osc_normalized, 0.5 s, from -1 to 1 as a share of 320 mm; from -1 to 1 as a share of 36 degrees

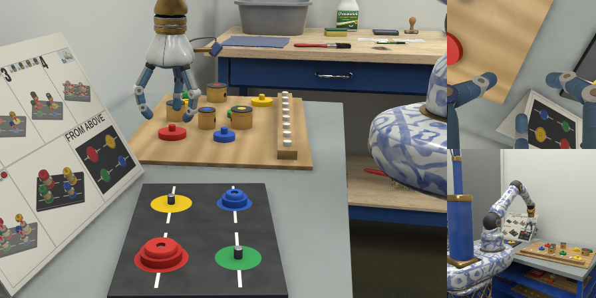R 608 70 116, 3 -1 -100, 0 100 -1, 69, tips 0 -43 146, 36 21 146, -37 21 146. Base. Camera 318 1038 399, 18 -92 -34, -98 -19 0

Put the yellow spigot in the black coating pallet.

[0.109, -0.439, -0.048, -0.004, -0.015, 0.002, 0.03, 0.000, 0.000, 0.000, 0.000, 0.000, 0.000, 0.000, 0.000, 0.000, 0.000, 0.000, 0.000]
